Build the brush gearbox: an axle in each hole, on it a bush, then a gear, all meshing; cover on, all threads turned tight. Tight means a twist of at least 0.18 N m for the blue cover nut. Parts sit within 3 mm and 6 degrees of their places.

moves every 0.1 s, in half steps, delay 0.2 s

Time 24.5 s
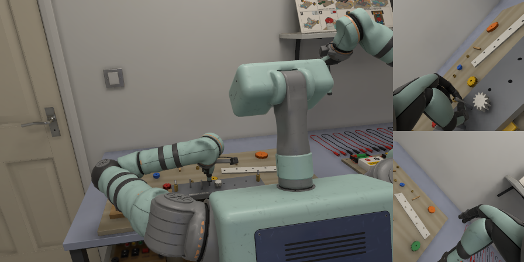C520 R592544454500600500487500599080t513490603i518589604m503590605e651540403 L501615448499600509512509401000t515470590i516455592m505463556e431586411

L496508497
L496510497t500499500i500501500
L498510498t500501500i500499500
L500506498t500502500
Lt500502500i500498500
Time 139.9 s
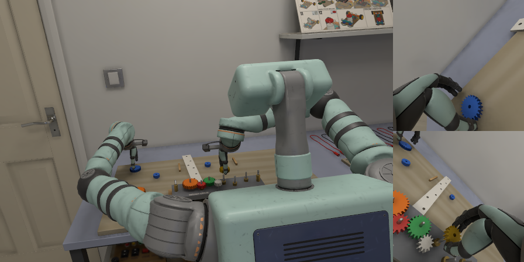C520 R515607451500600500500500600028t513518605i521558605m506558605e589551438 L425622500500600500514500401058t512496604i520426606m505426605e424589404

R501506496e497510504
R502506498e499512504
R502508498e499510504
R502504498e500506502
hold
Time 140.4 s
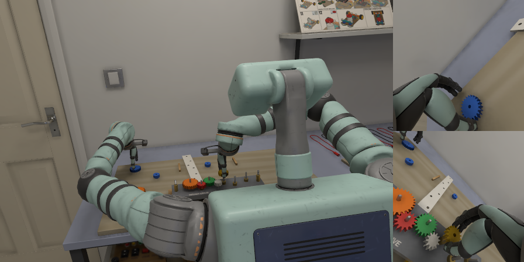C520 R514610449500600500499500600028t513518605i521558605m506558605e587553439 L425622500500600500514500401058t512496604i520426606m505426605e424589404

hold
hold
R503508496 L502508498
R503520496t500508498i499497499m500496499 L502520498t500496500i500501500m500503500
R503524496t500503500i500499500m500499500 L504524499t500494500i500503500m500505500
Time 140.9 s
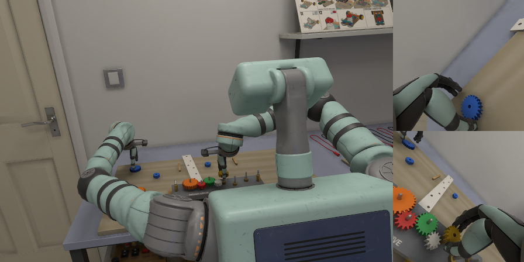C520 R514611449500600500499500600028t513518605i521558605m506558605e587554439 L425623500500600500514500401058t512496604i520426606m505426605e424589404

R503520496t500499500i500501500m500501500 L503520496t500494500i500504500m500505500
R503512496t500499500i500501500m500501500 L503510496t500495500m500505500
R503502496t500498500i500502500m500502500 Lt500495500i500504500m500505500
Rt500498500i500503500m500502500 Li500504500m500505500
R502494498t500495500i500507500m500507500 Lt500501500i500504500m500505500
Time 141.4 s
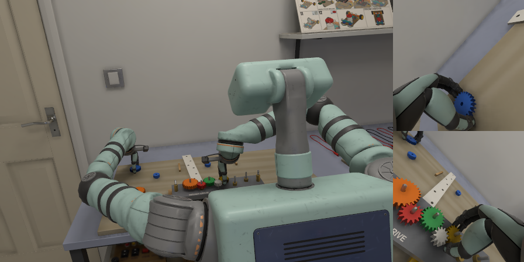C520 R514616449500600500499500600031t513516605i521560605m505559605e587557440 L425628500500600500514500401047t513490604i520430606m505432605e424591403

R506478499t500495500i499508500m500509500 Li500505500m501500500
R516460501m500507500 Li500506500m500499500
R545448508500498500500 Lm500499500
R579446513500496500500e591480495 L503494496t500497500i499502500m500502500
R599452517500494500500e608490490 L507478495t501492499i499503499m500504499
